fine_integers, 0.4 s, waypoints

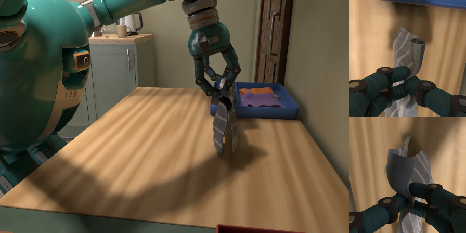R 594 -181 154, 29 1 -96, -96 -1 -29, 0, tips 0 -7 142, 12 9 145, -12 7 144. L 593 -23 155, 29 0 -96, 96 1 29, 0, tips 0 5 142, 12 -6 145, -12 -6 144. Base. Camera 605 -845 318, -17 93 -32, 98 18 -1
59400,-18119,15432,-20702,20491,-3044,0,0,-702,14228,1152,886,14466,-1152,749,14430,59326,-2338,15514,20525,20730,3103,0,0,501,14209,1151,-560,14474,-1152,-568,14448,0,0,0

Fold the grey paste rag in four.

59901,-17950,15457,-20635,20422,-3165,0,0,1716,12657,1152,-1205,13373,-1152,-1233,13364,59808,-2218,15496,20505,20660,3245,0,0,-1830,12665,1152,1473,13388,-1152,1385,13387,1,0,-2
